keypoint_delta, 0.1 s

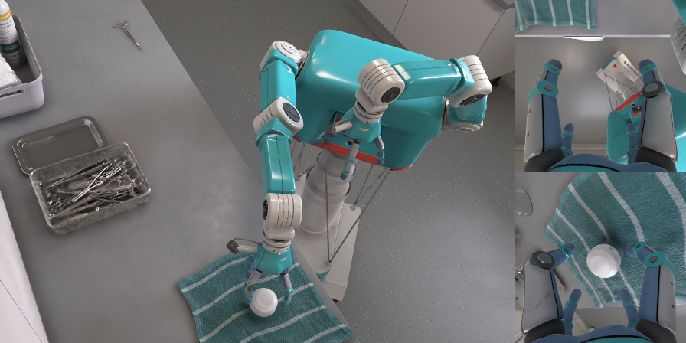R 160 1035 448, -2 92 -39, 75 27 61, 92, tips 0 -53 123, 53 0 123, 0 53 123, -53 0 123. L 327 850 710, 0 100 0, -96 0 27, 126, tips 0 73 123, 73 0 123, 0 -73 123, -73 0 123. Camera 2030, 11 80 59, 99 -13 0

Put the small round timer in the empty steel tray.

R499529495497498497504501503t500500500i500500500m500500500r500500500 L500500501500500499500500499
